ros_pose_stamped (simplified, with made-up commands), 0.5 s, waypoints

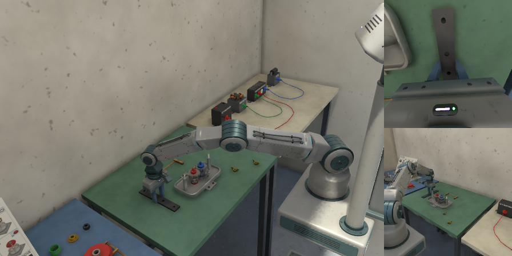R 654 353 14, 0 1 -100, 2 100 1, 35. Base. Camera -165 1069 970, 55 -66 -50, -79 -60 -7
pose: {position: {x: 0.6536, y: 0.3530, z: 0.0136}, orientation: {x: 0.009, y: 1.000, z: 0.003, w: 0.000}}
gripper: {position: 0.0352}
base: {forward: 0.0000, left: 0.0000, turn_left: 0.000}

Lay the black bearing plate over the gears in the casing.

pose: {position: {x: 0.6534, y: 0.3531, z: 0.0423}, orientation: {x: -0.033, y: 0.999, z: 0.003, w: 0.000}}
gripper: {position: 0.0001}
